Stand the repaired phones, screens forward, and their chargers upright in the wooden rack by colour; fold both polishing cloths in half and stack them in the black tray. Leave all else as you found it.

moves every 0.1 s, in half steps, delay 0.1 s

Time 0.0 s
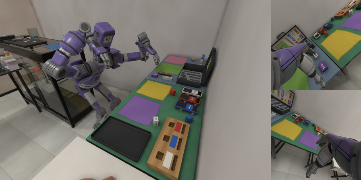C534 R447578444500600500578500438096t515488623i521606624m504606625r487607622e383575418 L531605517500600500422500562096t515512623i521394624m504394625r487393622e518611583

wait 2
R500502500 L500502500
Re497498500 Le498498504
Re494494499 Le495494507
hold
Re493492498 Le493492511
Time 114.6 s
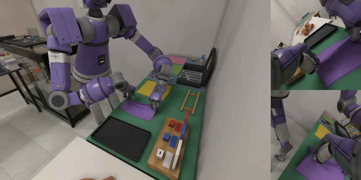C534 R486625412501600500549500587000t520538623i523557624m507546625r490543556e408597375 L524625392500600500549500587000t516464623i526453624m503456623r490457556e535578485

R500464500 L500466500
R500478500 L498480501i495509496
hold
L500500500
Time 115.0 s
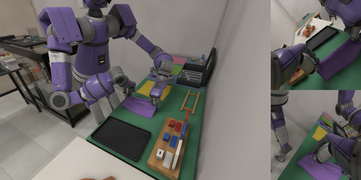C534 R487619412501600500549500587000t520538623i523557624m507546625r490543556e410596374 L524620392500600500549500587000t516464623i526453625m503456623r490457556e537576485

hold
hold
hold
hold
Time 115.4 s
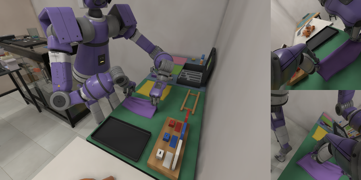C534 R487619412501600500549500587000t520538623i523557624m507546625r490543556e411596374 L524620392500600500549500587000t516464623i525453625m503456623r490457556e537576485

hold
hold
hold
hold
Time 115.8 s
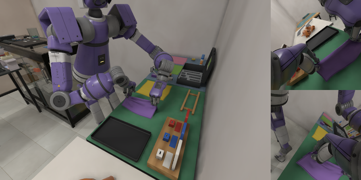C534 R487619412501600500549500587000t520538623i523557624m507546625r490543556e411596374 L524620392500600500549500587000t516464623i525453625m503456623r490457556e537576485

hold
R497484492501500502500 L497482492
R494466485502498503500 L494466485499500498500
R487456472504498505500 L487454472
R481458461503498508500 L479456458499498498500
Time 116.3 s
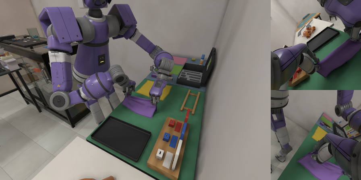C534 R486616411500600501549499587000t520538623i523557624m507546625r490543556e411595372 L524616391500600500549500587000t516464623i525453625m503456623r490457556e538575484

R474470442504498509500e489482468 L471470437499496498500
R464488425506496511500e471478467 L463492420498496497500
R461506417506496511500 L460510415
R461518417504498509500 L459520418498498497500
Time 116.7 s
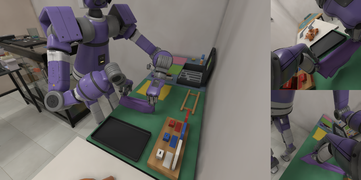C534 R481610400494600504547499588000t520538623i523557624m507546625r490543556e409591365 L518610379502600499547500588000t516464623i526453625m503456623r490457556e537576471

R464530427 L462534429
R467536435 L467538435
R468540439 L469538441
R470536443 L471534444
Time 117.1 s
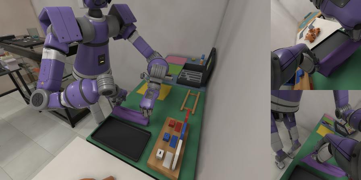C534 R473615384490599506546499589000t520538623i523557624m507546625r490543556e399586361 L510616363503600498547500588000t516464623i526453625m503456623r490457556e530578456

R471530447 L471528447
R471524447 L472522446
R473520450 L473518450
R473518450 L473518450
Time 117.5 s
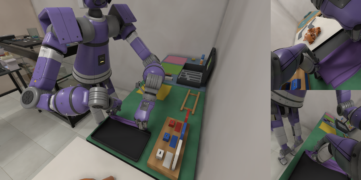C534 R467622372490599506546499589000t520538623i523557624m507546625r490543556e392583359 L504622351503600498547500588000t516464623i526453625m503456623r490457556e524579446

R477520455 L477520455
R479524458 L481524461
R483526467 L485524469
R487528475 L485524473e484486472
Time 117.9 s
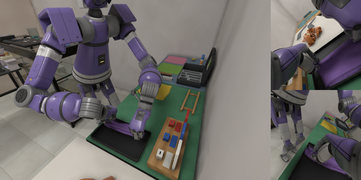C534 R462626363490599506547499589000t520538623i523557624m507546625r490543556e389580357 L499627342503600498547500588000t516464623i526453625m503456623r490457556e517577436

R487526480 L488522477e493480473
R490524483 L490522480e495482476
R492520486 L490520483e492486479
R494516489 L492514486e491490482
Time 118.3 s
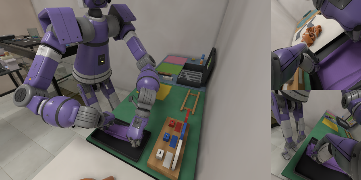C534 R459631358490599506546499589000t520538623i523557624m507546625r490543556e388580358 L496632337503600498547500588000t516464623i526453625m503456623r490457556e514574431

R498510494 L497506492
R499504498
hold
hold
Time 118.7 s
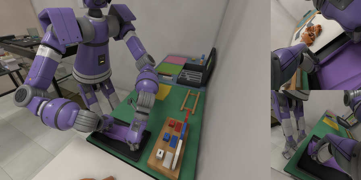C534 R458633356490599506546500589000t520538623i523557623m507546625r490543556e388580358 L495634335503600498547501588000t516464623i526453625m503456623r490457556e513573429

R500502500501500502500
Rt497509497i500499500m499497497r500499502 Lt500489496i497504498m502501498r500501502
Rt496501500i500502501m500507499r500498506 Lt499496499i498495500m502493500r500502506
Rt495496502i501503502m500513501r500498508 Lt499502501i498489501m502485502r500502506
Rt495494502i501503501m499514501 Lt499504502i499487501m502485502r500501506
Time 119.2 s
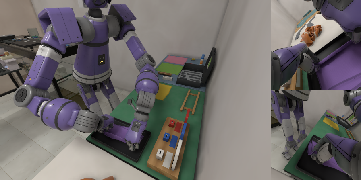C534 R458634356489599506546499589000t520539622i523558624m507548624r490542559e389580358 L495634335503600498547501588000t516463623i525451625m505453623r490458558e513573429

Rt496494502m499511501r500499504 Lt499505502r500501505
Rt499498500m499505500 Lt499502500i500496500m500497500
Lr500500502
Rt500498500i500502501m500503501 L499500498t500501500i500499500m500499500
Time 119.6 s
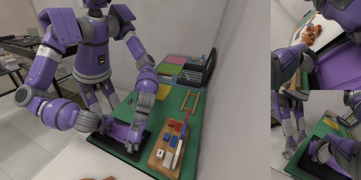C534 R458634356489599506546499589013t515533625i524560625m506561625r490540565e389580358 L495634335503600498547501588013t515467625i524439626m507439625r490460565e513573429

R498498497t500494500i500506500m501507500 L496500495t500507500i500493500m500493500
R496498491 L496498491t500508500i500493500e499488488
R493500488 L493496488e498484484
R493500483t500498500i500502500m500501500 L493494483t500502500i500499500m500499500e493482480
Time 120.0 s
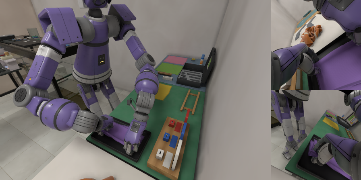C534 R458633355489599506546499589024t515528624i524566625m507568625r490540566e389580357 L495633334503600498547501588025t515473624i524433625m506433625r490460566e513572428

R491496482t500498500i500502500 L489486478t500505500i500495500m500494500e491476474
R489492478t500497500i500503500m500501500 L488476477t500502500i500497500m500496500e497470475
R487484475t500492500i500507500m500506500 L497458492t500507500i500493500m500491500e526466491
R488474477t501497500i500502500m500502500 L508446514t501511500i500488500m500488500e557462513
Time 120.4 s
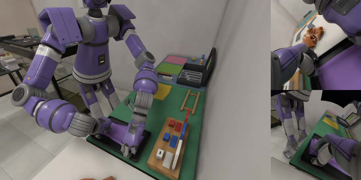C534 R456632351489599506547499589029t514525624i524569625m507569625r490540566e388579356 L493630330503600498547501588033t514477624i524429625m506429625r490460566e512567423

R499456498t501493500i500506500m500506500 L527460550t501515500i500485500m500486500e581472542
R513446528t500488500i500510500m500510500 L541484579e586492569
R531462562499500498500t500485500i500514500m500514500 L550500595501502502500t500506500i500495500e581506587
R544488587498500497500 L550502595502502503500e569506586
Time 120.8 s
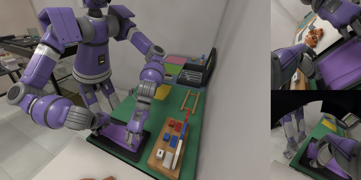C534 R456623353489599506546500589049t515515624i524579625m507579625r490540566e387576354 L499623341504600497547501588062t515492624i524414626m506414625r490460566e526562431

R550502602t500495500 L550504598
R552500604500500497500e531542532 L551502596
R553500602499502496500 L550504595
R552502604 L550502595501502502500
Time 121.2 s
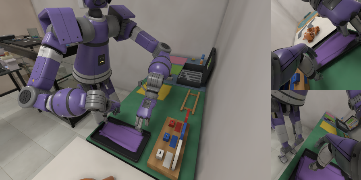C534 R467623373491600505547500589064t515507624i524586625m507586625r490540566e391583359 L509623361502600498547501588064t515493624i524414626m506414625r490460566e539562450

R550502602 L550502595
R551502599499500496500 L549502593
R552502601 L550504595e523480592
R550500602499502496500 L549504593
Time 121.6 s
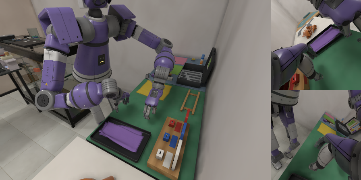C534 R478624395493600504547500588064t515507624i524586625m507586625r490540566e400591366 L519624380502600498548501588064t515493624i524414626m506414625r490460566e546561470

R552500604 L550502595503502500500
R551502599499500496500e559530556 L548502592502502503500
R551502599498500497500 L551502592
R549502600 L549502593
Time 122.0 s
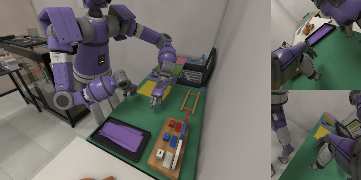C534 R489624416495600503548500588064t515507624i524586625m507586625r490540566e412597376 L529624400501600498549501587064t515493624i524414626m506414625r490460566e549556489

R549502600499502496500 L549502593
R550502602 L548504592
R550500602499500496500 L549504593503502500500
R552500601499500496500 L550502595
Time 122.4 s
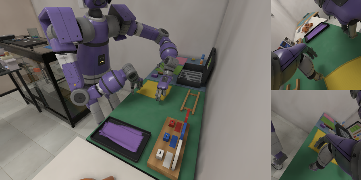C534 R499625437497600502548500588064t515507624i524586625m507586625r490540566e425601389 L539624420501600498549501587064t515493624i524414626m506414625r490460566e547551506

R552502601499502496500e560494558 L551504592
R549504600e568484534 L547508587501500502500
R541512586499500496500e564478510 L537516574
R534524567e554476500 L531524559
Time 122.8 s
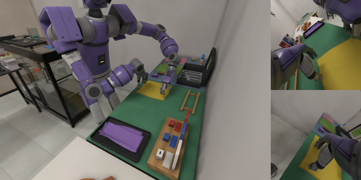C534 R510625458499600500549500587064t515507624i524586625m507586625r490540566e439599400 L549626439500600499549501587064t515493624i524414626m506414625r490460566e543545519

R526532548e540480498 L522530543
R518532534e529484496 L517530530
R511528522e519490496 L511526522
R506520515e513494498 L508520514
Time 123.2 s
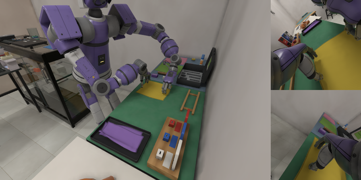C534 R515631468500600500549500587064t515507624i524586625m507586625r490540566e449595400 L554631447500600499549501587064t515493624i524414626m506414625r490460566e541544522

R503512508e506496498 L503510508
hold
hold
L500502500
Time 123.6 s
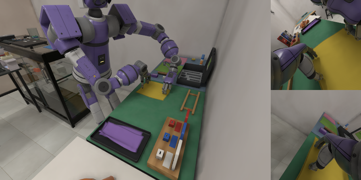C534 R516633470500600500549499587064t515507624i524586625m507586625r490540566e450594400 L555633449500600500549500587064t515493624i524414626m506414625r490460566e541544522

L500502500
R502508499 L500508500
R503514498 L498514501
R502514499 L498514501
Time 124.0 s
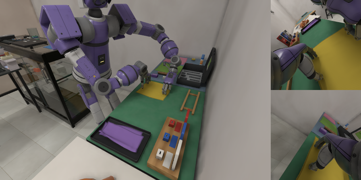C534 R516634469500600501549499587064t515507624i524586625m507586625r490540566e450594400 L554634449500600500549500587064t515493624i524414626m506414625r490460566e541545522

R500510500 L500510500
R500508500
hold
Lm500499501
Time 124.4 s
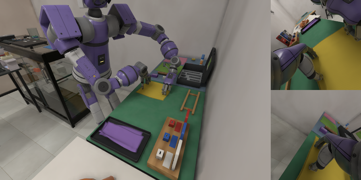C534 R516635470500600501549499587065t514506624i524586625m507586625r490540566e450594400 L554635449500600499549501587064t515493624i524414626m506414625r490460566e541546521

R499506498500502500500
Rm500500501
R500506497500500500500t501502500 L501506502
R500506497
Rt502502500 Lt499499501
Rt501504500i500497500m499497500 Lt500496501i500502500m500502501
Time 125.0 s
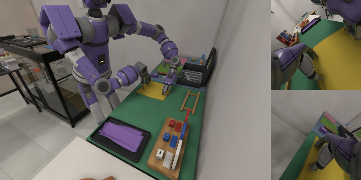C534 R516635470500600501549499587064t514507624i524586625m507586625r490540566e450594400 L554635448500600499549501587064t515493624i524414626m506414625r490460566e541546521

Rt501506500i500494500m500495500 L501506502501500502500t500495500i500504500m500505500
Re506496491 L501506502500500503500t500497500
Ri500495500 L501506502498500501500i500504500m500505500
Rt500506500i500495500m500495500 Lt500496500i500505500m500505500
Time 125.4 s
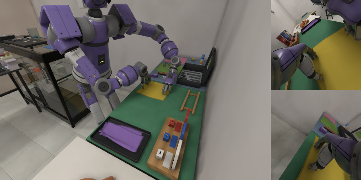C534 R516635470501600500549499587060t515508624i524581625m507585625r490540566e450594399 L554635449499600499549501587060t515493625i524417626m506417625r490460566e541546521

Ri500495500 Li500505500m500505500
Rt500506500i500495500 Li500505500m500505500
Ri500495500m499495500 Lt500495500i500505500m500505500
Rt500506500i500495500 Li500506500m500505500
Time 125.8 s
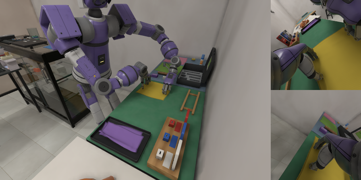C534 R516635470501600501549499587056t515509624i524576625m507584625r490540566e451593399 L554635449500600499549501587056t515492625i524422626m506422625r490460566e541546521

Ri500495500m500495500 Li500506500m500505500
Rt501506500i500495500m500495500 Li500506500m500505500
Ri500494500m500495500 Li500507500m500505500
Rt500506500i500493500m500495500 Lt500495500i500507500m500506500
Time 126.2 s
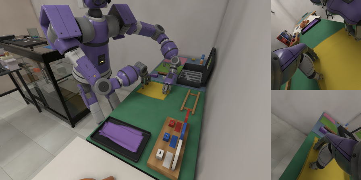C534 R516635470501600501549499587050t515512624i524574626m507579626r490540566e451593399 L554635448499600499549502587051t515492625i524425626m506426626r490460566e541546521

Ri499498499m500495499e504498492 Lt500494500i500503499m500506500
Rt500505500m500495500 Lt500494500m500506500
Rt500505500m500495500e508492487 Lm500506500
Rt500505500m500495500e509490486 Lt500494500m500503500
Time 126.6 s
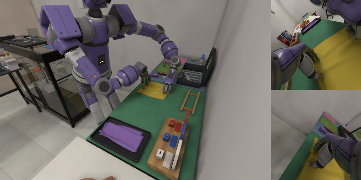C534 R516635470500600501549499587043t515515624i524572625m506574625r490540566e452593398 L554635448499600498549502587045t515490625i524428626m506431626r490460566e541546521

Rt501505500i500501500m500495500e511490484 Lt500494500m500501499
Rt500506500m500495500 L501508504t500493500
Rm500495500e508492487
Rt500501500m500495500 Lt500493500
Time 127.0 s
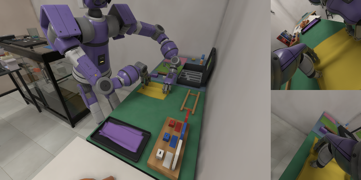C534 R516635469500600500549500587039t514516625i523573625m506569626r490540566e454591396 L555635449500600499549501587040t515485625i524428625m506432625r490460566e541546521

Rm500494500 Lt500493500
Rm500494500 Lt500493500
R499508498t501503499i500501500m500499499 Lt500494499i499502500m500501500
Rt501511499i500497500m500496498 Lt501486497i499506499m500505498r500500498
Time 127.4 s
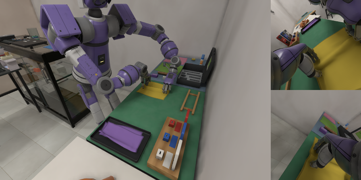C534 R516635470501600500549499587038t514515625i523573625m507565626r490540566e455590394 L555635449500600499549501587038t515484625i524428625m506433625r490460566e541546522

Rt502519497i500493499m499493497r500500497 Lt501479495i499509498m500509497r500500497
Rt502523495i499490498m499491496 Lt502477495i499510498m499509497
Rt502522495i499491498m499493497r500500497 Lt501486497i499509498m499507498r500500497
Rt501514497i499492499m500494499r500500497 Lt501493498i499509498m500505499r500500497
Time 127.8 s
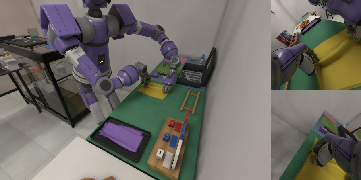C534 R516636469500600500549499587014t516533621i523567624m506557622r490540563e455590394 L554635448499600499549502587010t516463620i523434624m506442622r490460563e541546521

Rm500496500 Lt500495500i499508499m500504500
Rt500504500i500493499m500496500r500500497 Lt500496500i500506499m500504500r500499497
Rt500505499i500492498m500494499r500501497 Lt500496499i500506499m500504499
Rt500506499i499492499m500493499 Lt500495499i500507499m500506499r500499497
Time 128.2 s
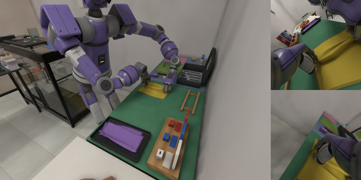C534 R516636470500600501549499587002t517541620i523562624m506553622r490540560e454590394 L554636449499600498549502587000t517458620i523441623m506445623r490459560e541546521

Rt500506498r500501498 Lt500494498r500499497
Rt500508498i499494499m500493498r500501498 Lt500493498i499507498m500506498
Rt500509497i500493498m500492497 Lt500492497i499507498m499507497r500499499
Rt500510497r500501499 L501504502t500491497r500499499
Ri499492498m499491496r500502499 Li499507498
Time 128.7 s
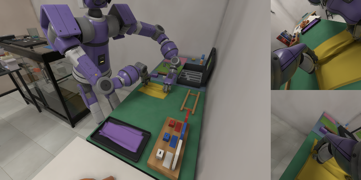C534 R516636470501600501549499587000t517541621i523558624m507551624r490542556e454590394 L554636448499600498549502587000t517459621i523444624m506447623r490458556e541546521

Rt499511496 Lm500507497
Rm498491496 Lt500490497m500508497
Rt499512496i499492498m498491496 Li499507498
hold
Rt500513495i499492497 Lt500489496i499508498
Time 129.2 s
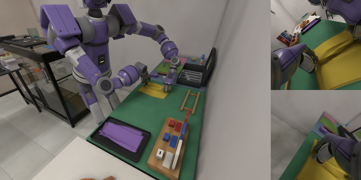C534 R516635470501600501549499587000t517540622i523557625m506550624r490543555e454590394 L554635448499600498549502587000t517459622i523444624m506447624r490457556e541546521

R498504497i498491497m499490496 L501502502m500509496
R498500497t500514495 L501500502
Rm500490495 L501500502t500488496i498508497
L501498502m499509496
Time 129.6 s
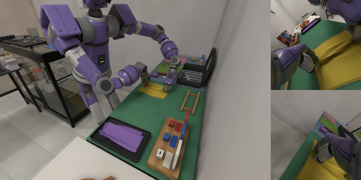C534 R516635470500600501549499587000t517540623i523556625m504549625r490543555e454590394 L554635448499600498549502587000t517459622i524445625m506448625r490457556e541546521

R500494500 L501494502t500487495m499510496
R500486500t499515494i499491497m499490495e510492493 L501486502i498509497
R501472502t499515494e518484484 L500472500m499510495
R500460500e526476478 L499460498t500486495
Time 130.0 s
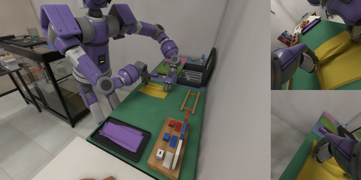C534 R516633469500600500549500587000t518540623i523556625m504548625r490543555e455590393 L554633449499600499549501587000t517459622i523446625m506449625r490457556e541545522

R500454500e524476482 L499454498m499510495
R500454500m502493496 L500454500
R501456502 L500458500i499509496
R500460500e518482491 L500462500t500485494i499510496
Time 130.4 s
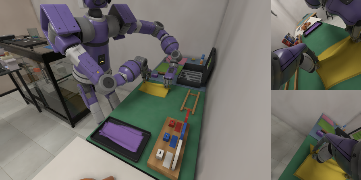C534 R516624469500600500549500587000t518540623i523556625m503546624r490543555e460585390 L554624449500600499549501587000t517459623i523446625m506449626r490457556e540540525

R500476500e516482488 L500476500
R500492500 Lm499511494
hold
R500500500
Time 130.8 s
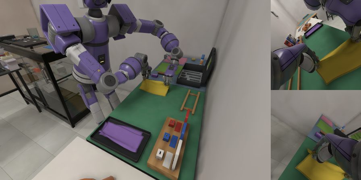C534 R516620469500600500549500587000t518540623i523556625m503546624r490543555e462582388 L554619449499600499549501587000t517459623i525446625m506449625r490457556e539538526

R500498500 L500498500
R498486494501500502500e508488487 L498486494
R493468488e517474473 L495468486
R485456473502498503500 L487456472
R480454460502498506500e493488463 L479452461499498498500
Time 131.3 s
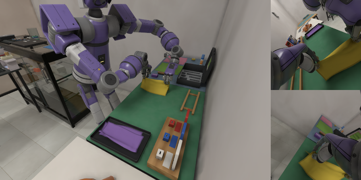C534 R515615467500600501549500587000t518540623i523556625m503546624r490543555e464580386 L553615447499600499549502587000t517459623i525446625m506449625r490457556e539537527

R470466440502498506500 L469466441
R462480421502498506500 L461482420
R455496409 L452496408500500500500
R452500404502500503500 L450498402
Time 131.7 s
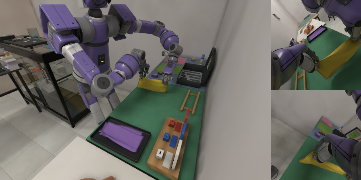C534 R508609454496600502548500588000t518540623i523556625m503546624r490543555e459578375 L546609433500600498548501588000t517459623i525446625m506449625r490457556e542539523

R451502407502500503500 L451502407499498498500
R452502408501498504500 L451502407e526532424
R452502408501498504500 L454500407
R453504406 L454500407
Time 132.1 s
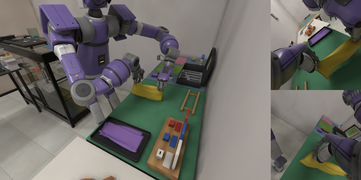C534 R498609434494600504547499588000t518540623i523556625m503546624r490543555e444577359 L536609413501600498548501588000t517459623i525446625m506449625r490457556e547547509

R453504406501500504500 L451502407
R451502407501498504500 L450502405499498498500
R451502407501498504500 L453502406
R454502407 L454500407e498518402
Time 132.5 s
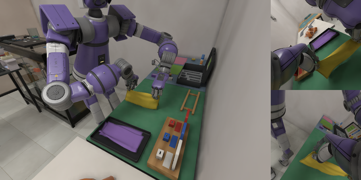C534 R488609414492600505547499588000t518540623i523556625m503546624r490543555e426572347 L526610393501600498547501588000t517459623i525446625m506449625r490457556e550554490

R454504407501500504500 L452502408499500498500
R452504408 L453504410
R455514412502500503500 L456516413
R458526419 L459526421
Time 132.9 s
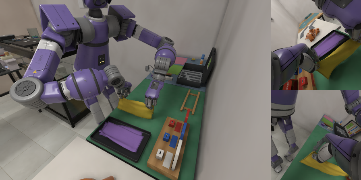C534 R478610395491599505547500588000t518540623i523556625m503546624r490543555e409564341 L516611374502600498547501588000t517459623i525446625m506449625r490457556e548558469

R462536429 L462536429
R466540433 L467540435
R467540435 L469538438
R468534439 L469532441
